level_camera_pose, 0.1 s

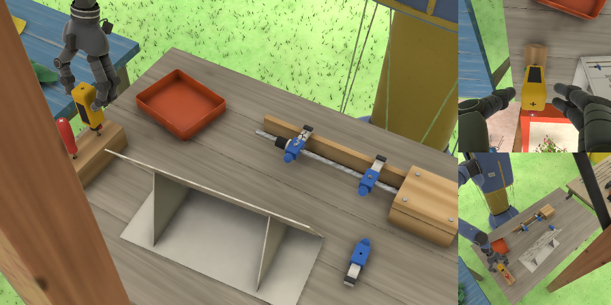R -362 834 894, -18 94 -29, 84 0 -54, 70, tips 0 -47 176, 15 45 177, -15 45 177. Camera 1043, -3 76 65, 100 4 0
R410708473482594471584500446070t500500500i500500500m500500500

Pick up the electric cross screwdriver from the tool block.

R410709473482594471584500446070t500501500
